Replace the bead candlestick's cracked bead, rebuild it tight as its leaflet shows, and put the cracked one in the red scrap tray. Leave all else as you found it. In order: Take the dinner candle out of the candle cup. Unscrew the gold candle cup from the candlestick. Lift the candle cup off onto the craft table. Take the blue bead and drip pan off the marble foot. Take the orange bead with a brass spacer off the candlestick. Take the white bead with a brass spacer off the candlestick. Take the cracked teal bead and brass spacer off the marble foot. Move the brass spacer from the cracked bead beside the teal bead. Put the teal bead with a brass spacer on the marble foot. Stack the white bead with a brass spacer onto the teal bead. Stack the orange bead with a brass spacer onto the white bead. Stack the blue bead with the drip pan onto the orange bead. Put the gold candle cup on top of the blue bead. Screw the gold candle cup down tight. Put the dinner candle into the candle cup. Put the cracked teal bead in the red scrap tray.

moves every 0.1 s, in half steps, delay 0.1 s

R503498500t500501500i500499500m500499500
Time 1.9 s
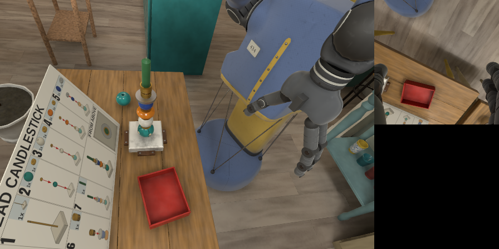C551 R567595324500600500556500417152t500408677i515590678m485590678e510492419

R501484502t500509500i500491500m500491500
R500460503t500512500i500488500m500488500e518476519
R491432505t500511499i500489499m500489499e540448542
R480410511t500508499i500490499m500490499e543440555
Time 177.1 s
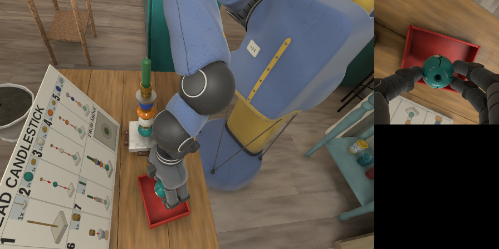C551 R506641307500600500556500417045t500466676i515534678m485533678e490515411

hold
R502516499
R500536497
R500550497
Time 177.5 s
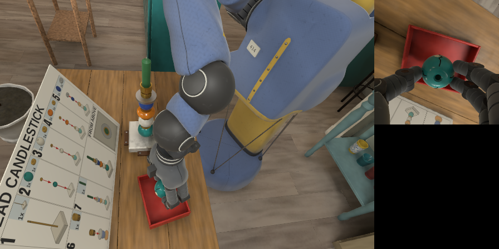C551 R506644307500600500557500418045t500466676i515534678m485533678e489518410

R502548499e492530484
R503536500
R503518500
R501506502
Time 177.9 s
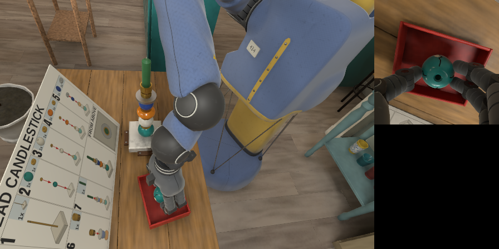C551 R505653307500600500557500418045t500466676i515534678m485533678e488521408

hold
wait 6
R501498502
hold
hold
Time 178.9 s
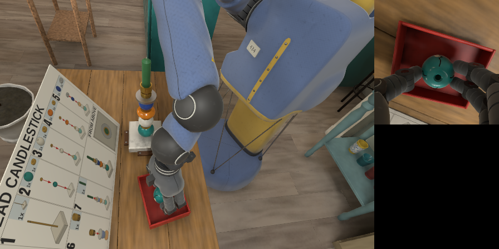C551 R505654307500600500557500417045t500466676i515534678m485533678e488522408

hold
Rt500506499i500496499m500495499
Rt500499500i500499500m500499500
Rt500499500i500501500m500501500
R503496500t500498500i500503500m500503500
R503480500t500497500i500504500m500504500
R503458500t500494500i500506500m500506500
R503430500i500503500
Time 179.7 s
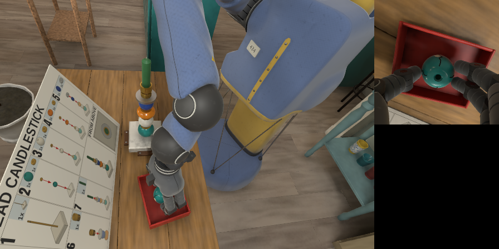C551 R505651307500600500556500417053t500463677i515538678m485537678e488520409

R507412502e522454518
R515404509e528446521
R524404514e526448525
R531408519e523452528
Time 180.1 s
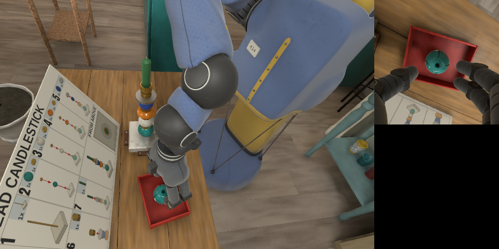C551 R507634308500600500556500417060t500459677i515540678m485540678e493509415

R532414520e523456528
R528432518
R522452511
R512476505
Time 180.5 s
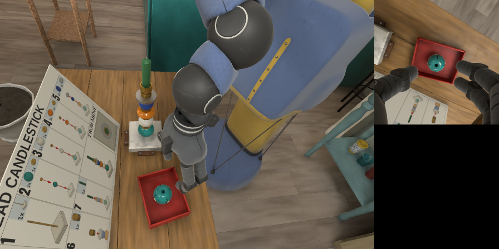C551 R513618312500600499557500418060t500458677i515540678m485541678e497501421

hold
hold
hold
hold
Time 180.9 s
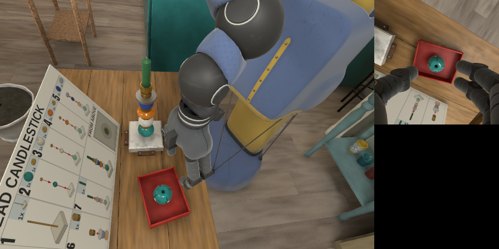C551 R513616312500600500556500417060t500458677i515540678m485541678e497501421

hold
hold
R503498500
hold
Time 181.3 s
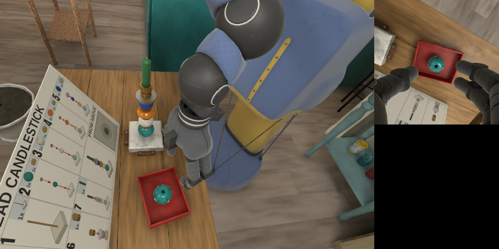C551 R513616312500600500556500417060t500458677i515540678m485541678e497501421

hold
hold
hold
hold
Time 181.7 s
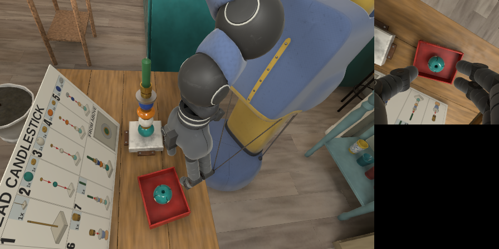C551 R513616313500600500556500417060t500458677i515540678m485541678e497501421

done
